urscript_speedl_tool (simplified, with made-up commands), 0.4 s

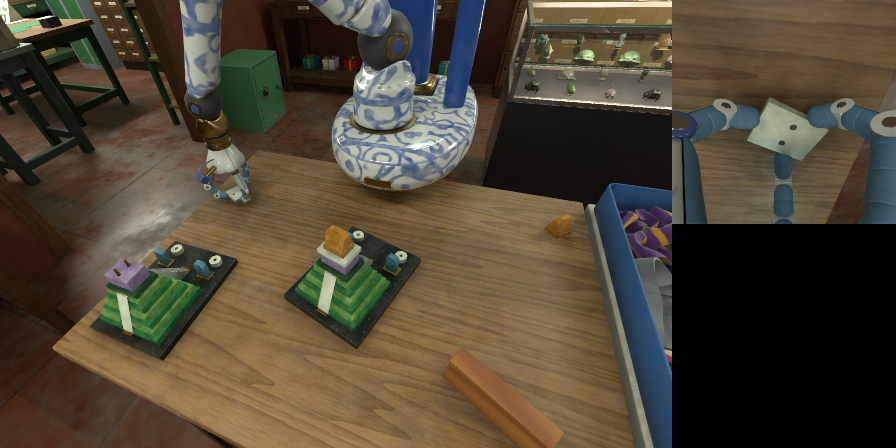R -298 511 669, 1 100 0, -67 1 74, 47, tips 0 -31 135, 28 15 136, -28 15 136. Base. Camera 1318, -5 69 72, 100 7 0

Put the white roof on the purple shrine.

speedl(in_tool([0.048, -0.034, -0.111, 0.00, 0.00, -0.07]), a=5)
rq_move(198)
set_thumb([0.000, 0.000, 0.000])
set_index([0.000, 0.000, 0.000])
set_middle([0.000, 0.000, 0.000])
set_base([0.000, 0.000, 0.000])
